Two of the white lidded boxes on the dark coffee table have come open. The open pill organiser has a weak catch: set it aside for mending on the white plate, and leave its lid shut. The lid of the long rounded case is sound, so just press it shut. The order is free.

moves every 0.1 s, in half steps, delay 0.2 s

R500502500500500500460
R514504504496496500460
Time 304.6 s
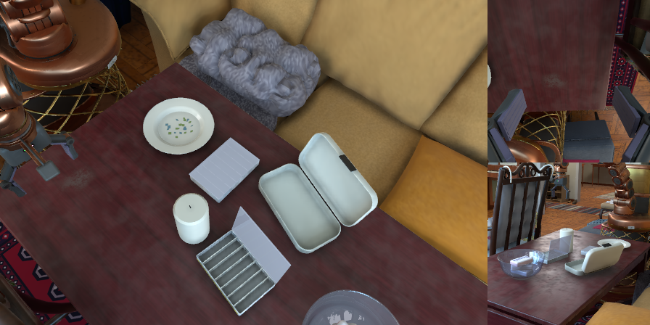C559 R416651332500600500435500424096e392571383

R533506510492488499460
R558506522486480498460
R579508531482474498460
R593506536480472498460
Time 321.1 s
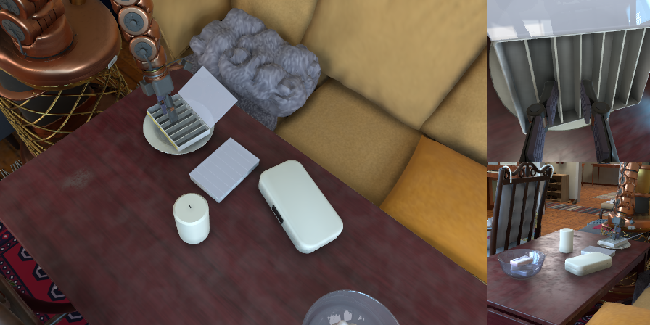C559 R457709416519595476560470426027e435592445

R500500500
R498482504
R493462507500504500500
R489450511496520502500
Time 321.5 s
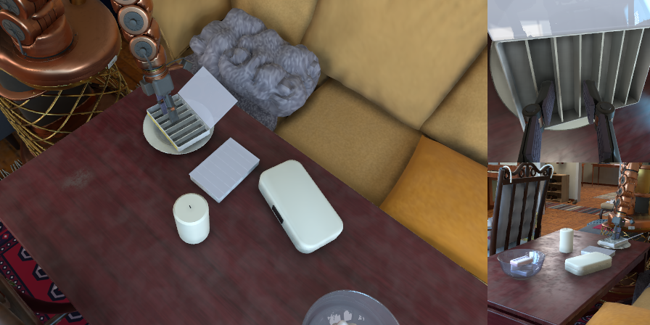C559 R457707417519595476560469426034e434590445

R491444511492538501500
R506438517490550501500
R526438523488558503500
R547438531488562503500
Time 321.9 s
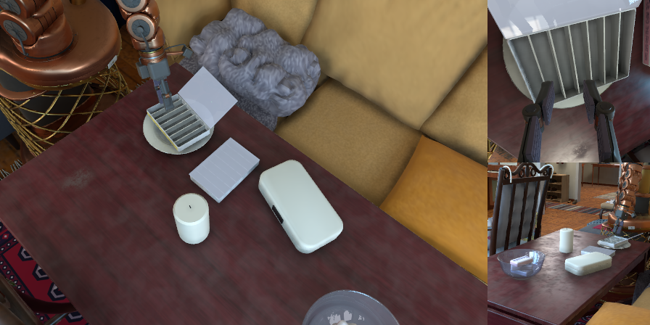C559 R455694420513594468541466415035e429582458

R562442537488562503500
R566452539488558503500e551504566
R568462540488554503500e558508537
R569470534490552501500e563508509
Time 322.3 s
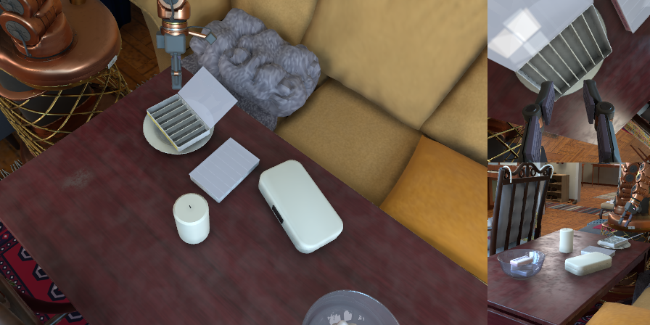C559 R467681427494590458502458409034e437580475

R567480527490550501500e572514490
R568486521490548501500e577520480
R567502517490546501500
R565516515492542501500
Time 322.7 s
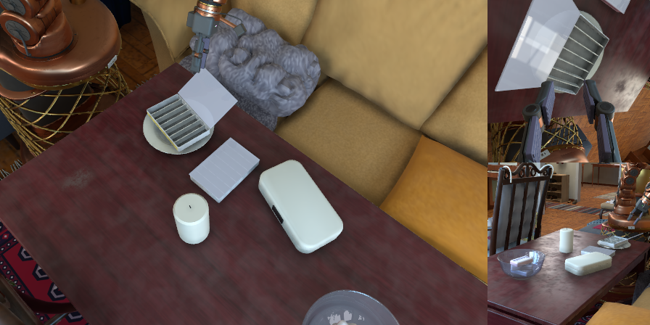C559 R482675435477587456470451418034e452583474

R561528513492542501500
R550544503490544501500e578564470
R541558494490542501500e572572468
R523560490492534501500e551568473
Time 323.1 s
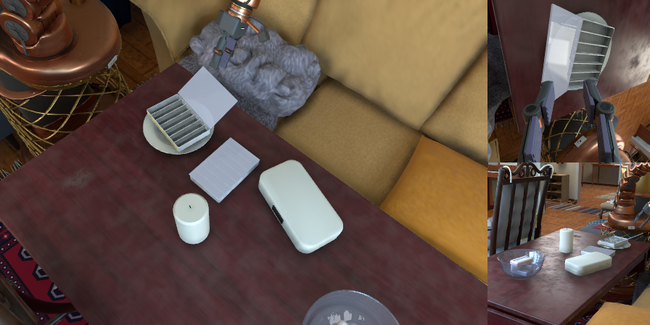C559 R495679438463584459447445435034e468596469

R509552487496522500500
R501532490498510498500
R501514494500504498500
hold
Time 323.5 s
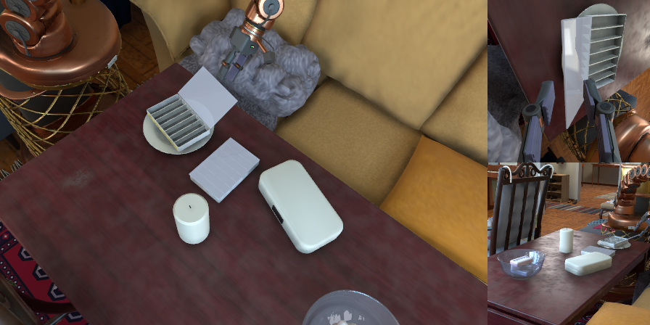C559 R498689436455582463437442448034e476607464

hold
hold
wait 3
R489520489
R480538480
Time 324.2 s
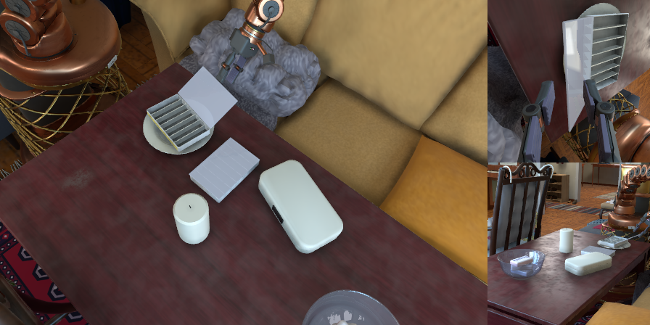C559 R498689436456582464436443448035e476607464

R472536477
R474522477502498496500
R475496475509498489500
R473472475516500482500
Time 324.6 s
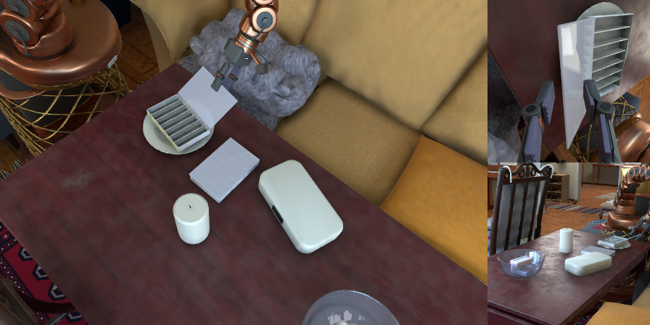C559 R493695432456582464436443448034e475608461

R472460477521500476500
R474462477523500472500
R471468473523500470500
R469472470525500471500
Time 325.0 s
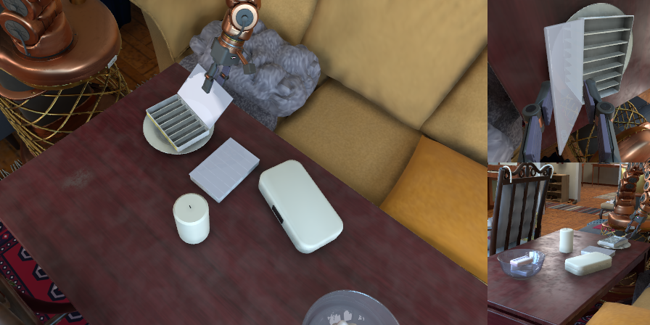C559 R487688427471593476428463441034e462591453

R467476470525500471500
R465482468525500473500
R459488467525500473500
R460492463525502471500
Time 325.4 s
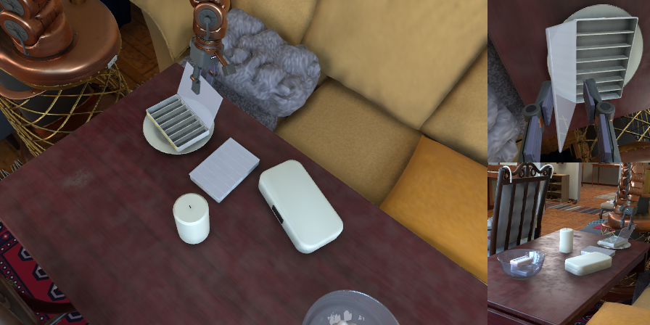C559 R479683421493600494423490436034e443579436

R458504463525502473500
R458512463525500473500
R458520463525500473500
R462526464523500470500
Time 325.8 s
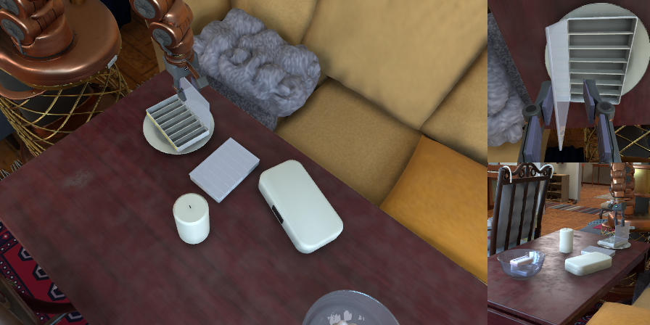C559 R470683414514598512424519438034e421578414

R459538467523500474500
R463544466521500476500
R467550470514500481500e423570433
R472554477509500489500
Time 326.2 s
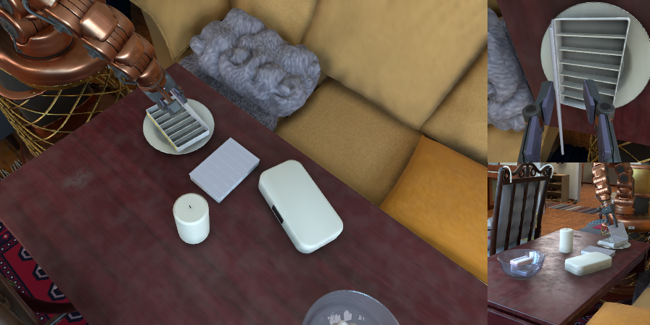C559 R462690406534590528431544443034e399591393

R480550484
R485542486502500498500
R489536489
R487532487
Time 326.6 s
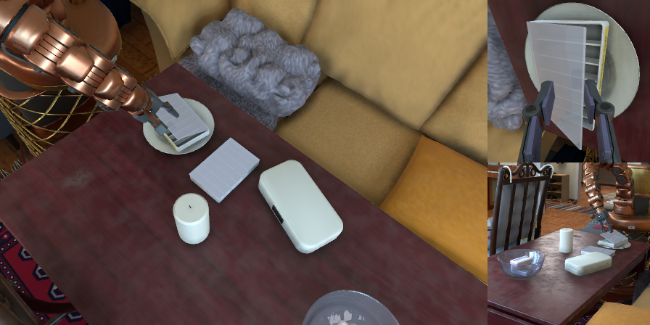C559 R457700403539586532433550445035e392603385

R485524486
R485516486
hold
hold
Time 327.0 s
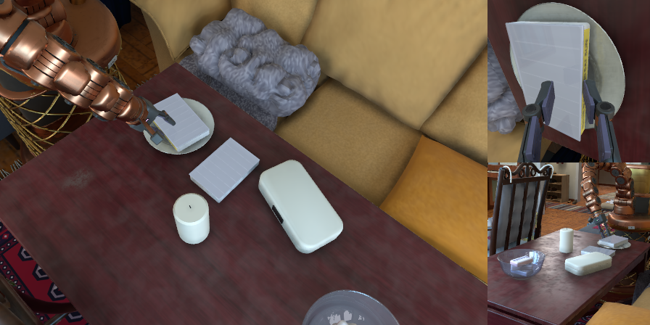C559 R454705400539586532433550445034e390607383

R500502498
hold
R498500498
R496480496
R495456491500500500540
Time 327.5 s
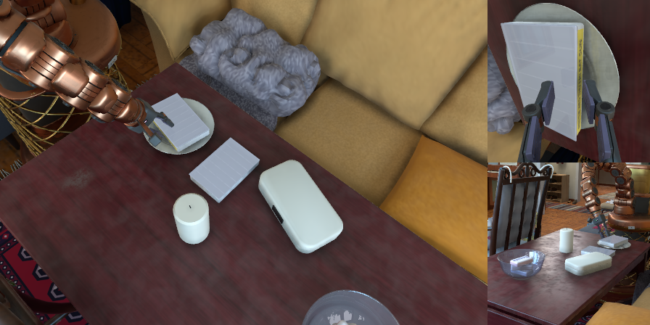C559 R454705400539587532433550445034e390606383

R491430489500500500540
R489414489502500500540
R487406489502500500540
R489410489502498500540
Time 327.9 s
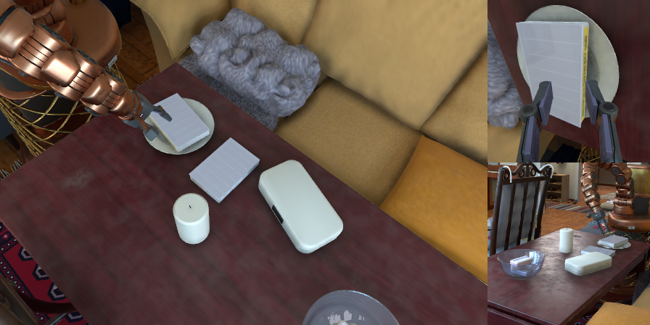C559 R452693399539587531433550445046e384596387

R491428491502498500537
R493454493
R498480496
R500496498
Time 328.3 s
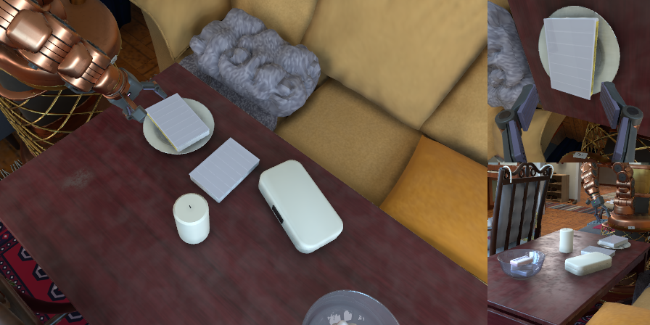C559 R450675397539587531433550445081e378586391

hold
hold
hold
hold
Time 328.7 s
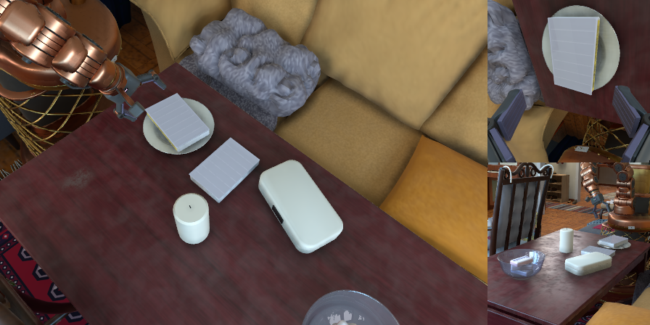C559 R450673396539587532433550445096e378586391

hold
hold
hold
hold
